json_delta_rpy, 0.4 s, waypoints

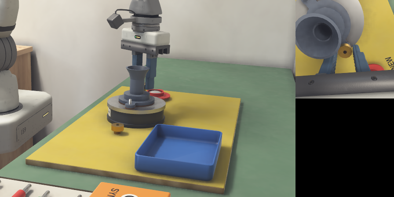R 518 -139 85, 0 -1 -100, -83 56 -1, 29. Camera 694 -1129 325, -16 95 -27, 98 18 4

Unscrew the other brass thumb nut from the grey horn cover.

{"arm": {"position": {"x": -0.7, "y": 0.1, "z": 0.3}, "rotation": {"roll": 0.0, "pitch": 0.0, "yaw": -3.7}, "grip": 0.00}}
